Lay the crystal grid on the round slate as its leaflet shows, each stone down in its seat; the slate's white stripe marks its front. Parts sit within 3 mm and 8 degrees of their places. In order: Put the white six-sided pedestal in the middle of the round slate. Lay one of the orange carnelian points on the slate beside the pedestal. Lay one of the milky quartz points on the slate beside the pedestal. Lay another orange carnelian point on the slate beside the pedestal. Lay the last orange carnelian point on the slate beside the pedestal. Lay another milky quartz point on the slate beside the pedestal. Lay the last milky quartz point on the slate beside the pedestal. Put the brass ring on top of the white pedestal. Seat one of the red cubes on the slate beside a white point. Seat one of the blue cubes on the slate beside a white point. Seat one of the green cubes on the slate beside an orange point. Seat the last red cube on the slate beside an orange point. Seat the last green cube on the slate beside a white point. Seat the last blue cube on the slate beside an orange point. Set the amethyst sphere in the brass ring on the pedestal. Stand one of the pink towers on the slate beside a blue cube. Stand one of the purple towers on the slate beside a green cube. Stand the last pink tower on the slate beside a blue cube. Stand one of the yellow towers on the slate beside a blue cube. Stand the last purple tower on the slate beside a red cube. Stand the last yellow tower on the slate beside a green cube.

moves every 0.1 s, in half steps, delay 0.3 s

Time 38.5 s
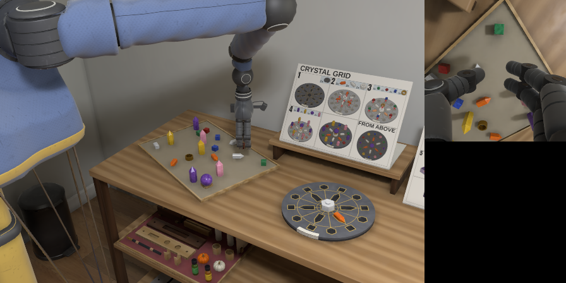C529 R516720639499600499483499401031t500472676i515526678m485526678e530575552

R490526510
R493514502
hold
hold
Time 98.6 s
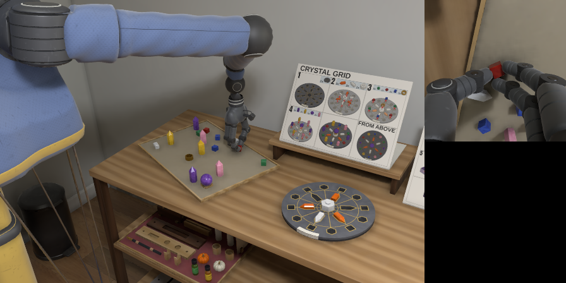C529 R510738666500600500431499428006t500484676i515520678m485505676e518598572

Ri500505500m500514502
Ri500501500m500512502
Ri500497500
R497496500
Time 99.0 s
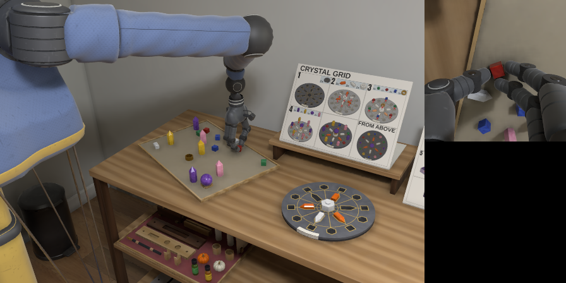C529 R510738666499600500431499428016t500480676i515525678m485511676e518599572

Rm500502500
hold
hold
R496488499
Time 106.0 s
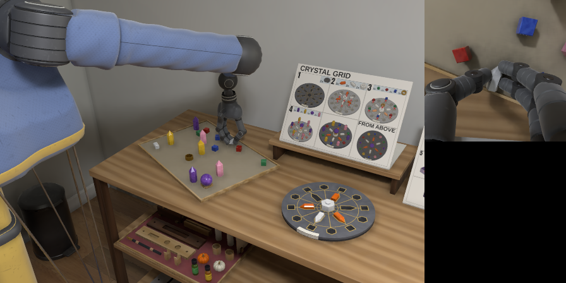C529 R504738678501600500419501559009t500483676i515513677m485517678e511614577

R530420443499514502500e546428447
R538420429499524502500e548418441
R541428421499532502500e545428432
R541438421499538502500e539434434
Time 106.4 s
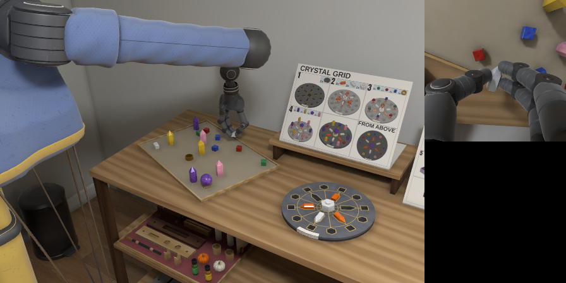C529 R508725672501600501421501562009t500483676i515513677m485517678e517607571

R541450424499540502500e533450432
R539462430499540502500e526470435
R538474431499540502500e522476437
R535482436499540502500e518474446
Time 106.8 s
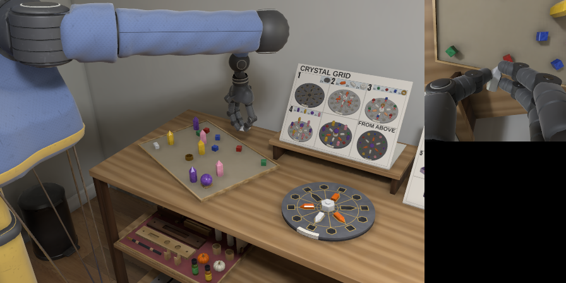C529 R517711656501600501438500578009t500483676i515513677m485517678e527591556

R536488442499538502500e514482451
R534494443499538502500e511498451
R534498443500540500500e510506446
R533500445498540499500i500496499m500492497
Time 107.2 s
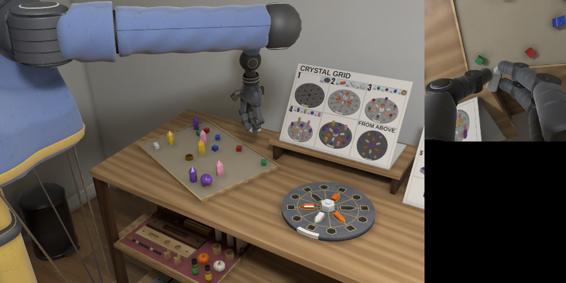C529 R525707642500600501463499593009t500483676i515513677m485517678e532584541

R533502445498540499500
R533502445500538500500
R536502442500538500500
R536504442500540500500
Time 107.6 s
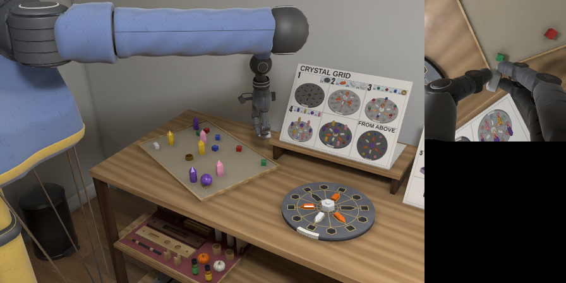C529 R533707630500600500491500600009t500483676i515513677m485517678e535583530

R537506440500540500500e503506452
R537508440498538499500
R540508440498540499500
R539512437500540500500
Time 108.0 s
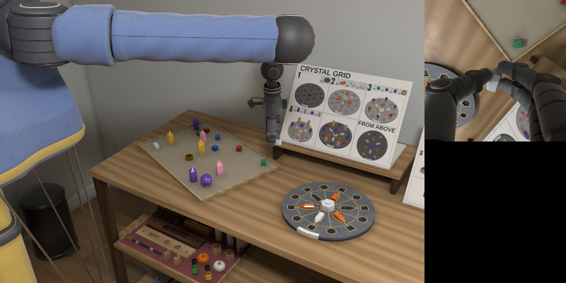C529 R541709617500600500521500598009t500483676i515513678m485517678e536585517

R542512436501538498500
R541518434501538498500
R543524432501540498500e497510450
R545532429500540500500
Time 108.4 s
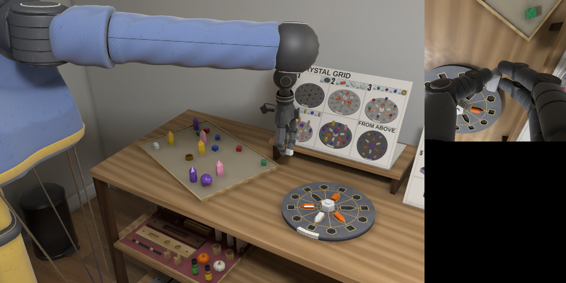C529 R550711604500600500548500588009t500483676i515513678m485517678e536587506

R546540427498538499500
R545550429501532498500
R539558434501524498500
R530558450500514500500
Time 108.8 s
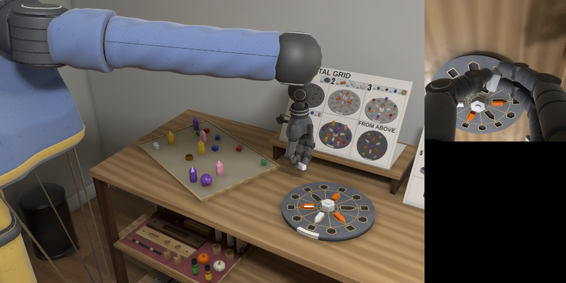C529 R560718589500600500571500570009t500483676i515513678m485517678e535589494

R518550469
R508536486
R500522493
hold
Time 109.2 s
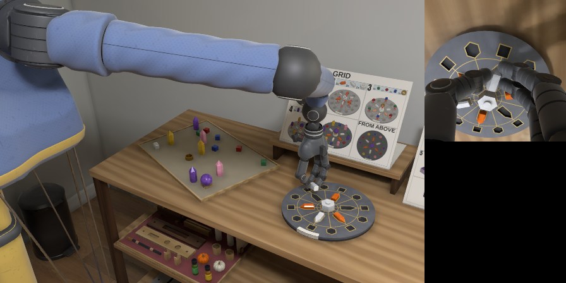C529 R568731577499600500581501559009t500483676i515513678m485517678e533594487

hold
R497496500
Ri500497499m500491496
hold
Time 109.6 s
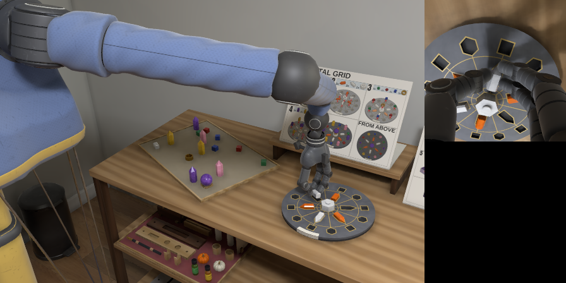C529 R569735576500600500581500559009t500483676i515513678m485517678e533597487

R500500500501496498500
R503502500500494497500
R501504498498496499500
R500506500500498500500
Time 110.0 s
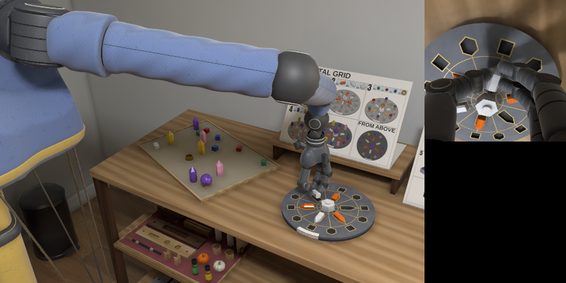C529 R569735576500600500581500559009t500483676i515513678m485516678e533597487

R497506500
R497502500
R497500500
R496500499
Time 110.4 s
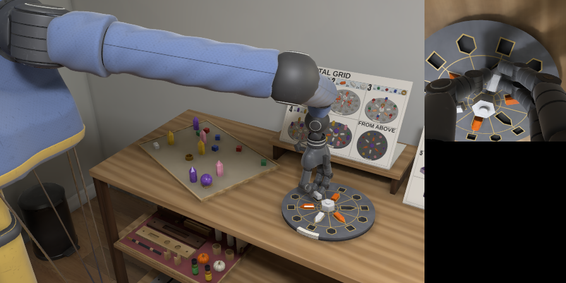C529 R570737576500600500579500561009t500483676i515513678m485516678e533598488

hold
R497496500
hold
hold
hold
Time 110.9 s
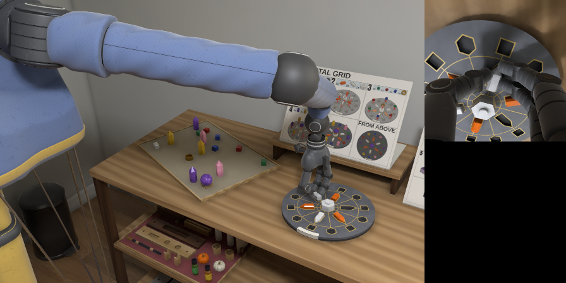C529 R570738576500600500579500561009t500483676i515513678m485516678e532598488

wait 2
Rt500504499i500498500m500495498
Rt500501500i500499500m500499500
Rt500499500i500501500m500501500
Rt500497500i500503500m500503500
Rt500496500i500504500m500504500
Rt500493500i500509500m500506500
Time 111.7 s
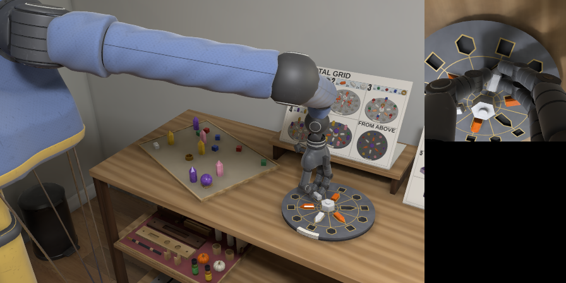C529 R570738576500600500579499561010t500483676i515513678m485517678e533598488

Rt500492500
Rt500493500
Rt500497500i500503500
Rt500501500
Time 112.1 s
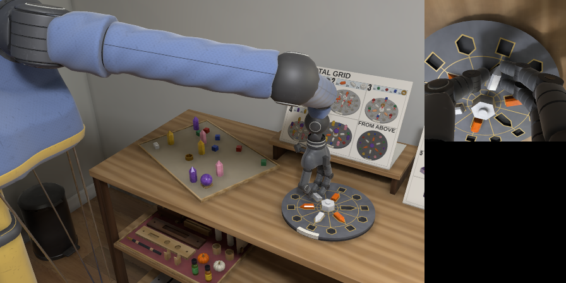C529 R570738576500600500579500561018t500479676i515517678m485521678e533598488

hold
R497494500t500501500i500499500m500499500
Ri500501500m500501500
R497494500
Rm500501500
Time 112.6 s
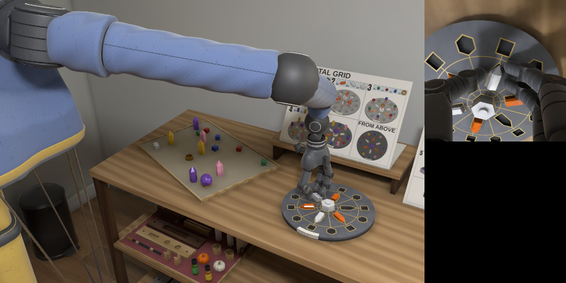C529 R570738576501600500579499561027t500474676i515523678m485524678e533598488

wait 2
R497484498
R497470498
R497464500
R497466500
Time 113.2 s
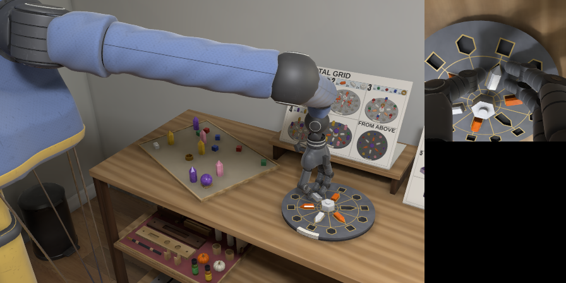C529 R570737576501600500579499561027t500474676i515524678m485524678e533598488

R499478502
hold
hold
R497496498
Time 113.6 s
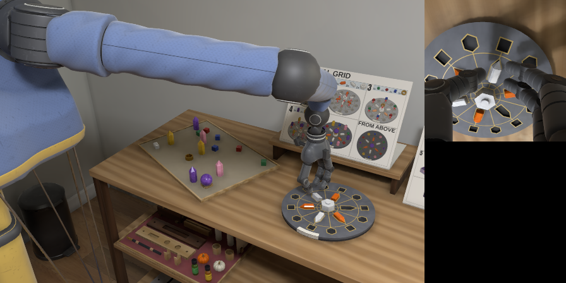C529 R570731576501600500579499561027t500474676i515524678m485524678e533596486

Rt500498500i500502500m500502500
R501496498502500497500
R506498502506500492500
R507498500507500490500
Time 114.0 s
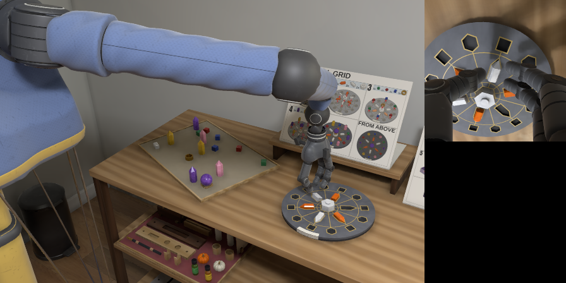C529 R570731576501600500579499561027t500474676i515524678m485524678e533595486

R506496502507500490500
R509496502507500490500
R507498500509500492500
R507498500510500490500
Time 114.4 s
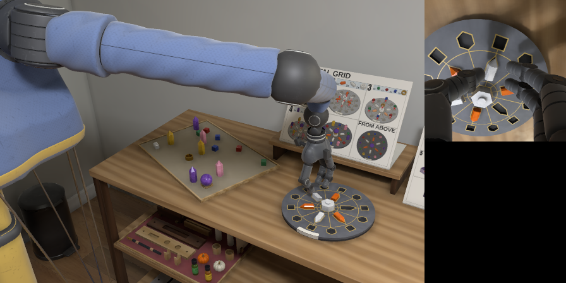C529 R572731576506600504579493561031t500472676i515526678m485526678e532595483

R507496500508500489500
R507496500507500490500
R507496500507500490500
R506498502507500490500
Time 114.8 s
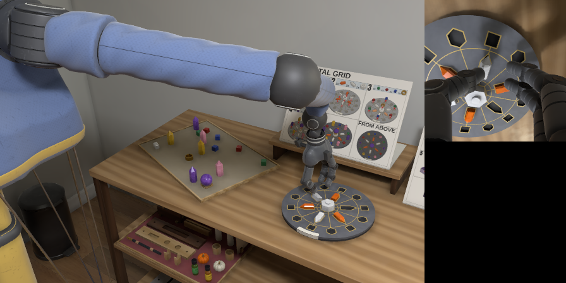C529 R574731576512599509578484560031t500472676i515526678m485526678e531595478

R502496501506500495500
R500496500
R498500499501500498500
R497502500
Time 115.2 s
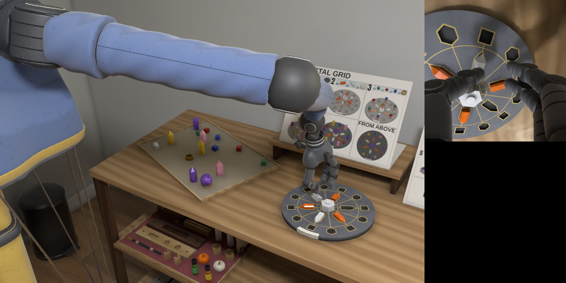C529 R577731577519597514577477560031t500472676i515526678m485526678e530595474

R497502500
R497502500
R498502499
R497502498
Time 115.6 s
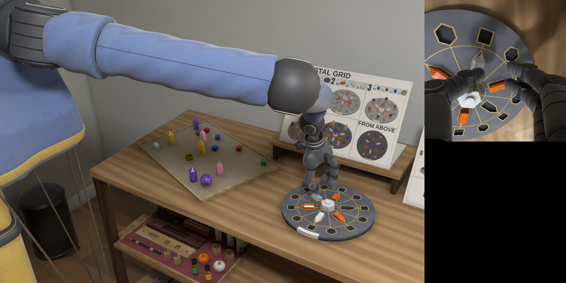C529 R577732577519597515577476559031t500472676i515526678m485526678e530596473

R496502499
R497502500
R497502500
R497496500
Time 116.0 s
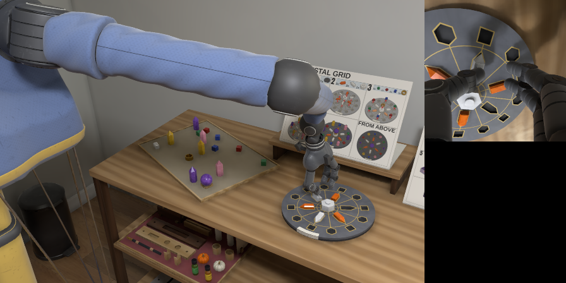C529 R577733576519597515577476559031t500472676i515526678m485526678e530596473

Rt500500501
hold
hold
hold
hold
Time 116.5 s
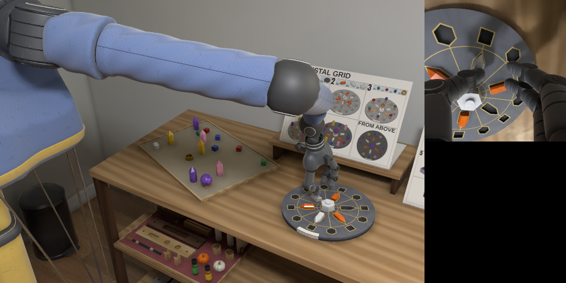C529 R577733577519597515577476559031t500473676i515526678m485526678e530597473

Rt500499500
R494498498
R490498497
R490498497
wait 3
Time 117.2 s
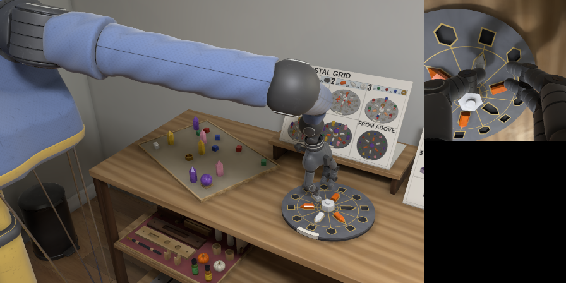C529 R576733576519597515577476559030t500473676i515526678m485526678e530597473

Rt500498501
R497494500t500497501
R498488499
R496486499499500502500t500499500
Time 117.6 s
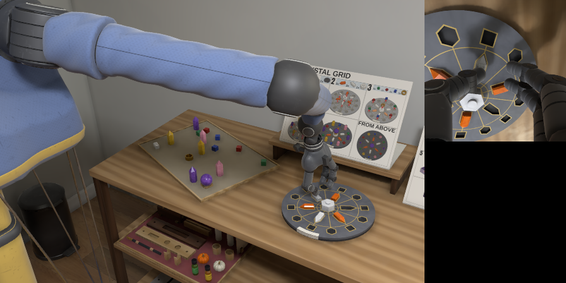C529 R576733576519597515577476559030t500474676i515526678m485526678e530597472

R491488498494500508500
R487490498489500514500t500501499
R484492495483500520500t500501500
R481494496482500521500
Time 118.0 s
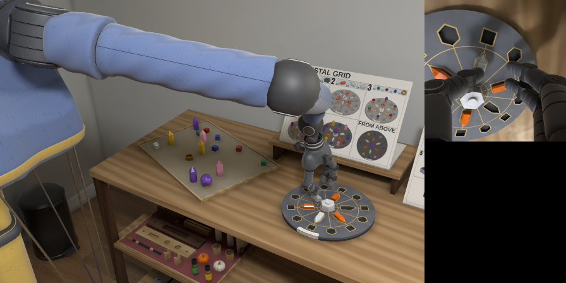C529 R576732576519597514577476559032t500471677i515526678m485526678e530596472

R485492497484500518500
R488492496489500512500
hold
R494496498498500503500
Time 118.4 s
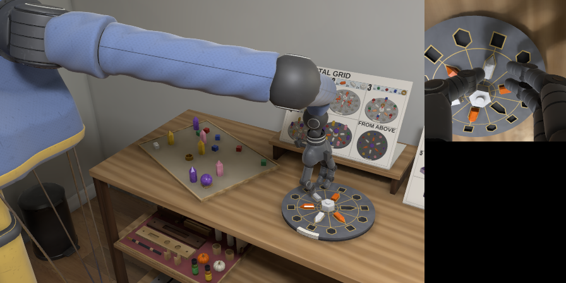C529 R572731575506600505579492561031t500472677i515526678m485526678e531596480

hold
hold
R498490503t500498500i500503500m500502500
R494478505
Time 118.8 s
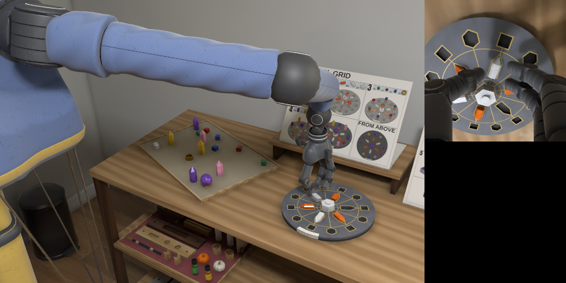C529 R571731574500600500579500561031t500472677i515526678m485526678e532596484

R483462513t500498500i500502500m500502500
R469450522500498500500e504484505
R450442538498490499500e507478518
R434440553498482499500
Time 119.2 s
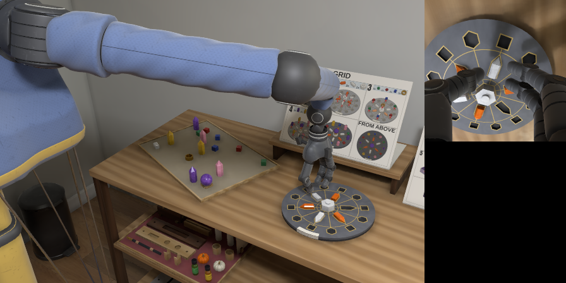C529 R571729575500600500579500561034t500471677i515528678m485527678e532596484

R424444563500474500500
R421450566499468502500
R419458567499464502500e508490550
R419466567499462502500e507492558
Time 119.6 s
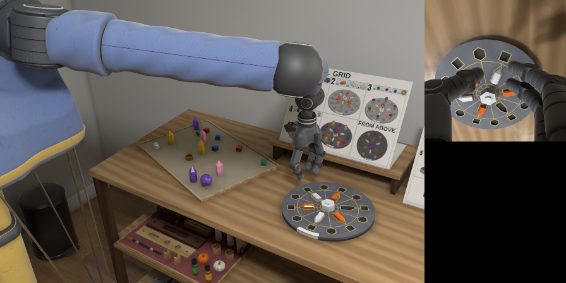C529 R561718582501600500575499566036t500470677i515528678m485528678e533591486

R422476565499462502500e506496556
R426482563499462502500e506486559
R430486558499460502500e506474566
R434488556500460500500e504478562
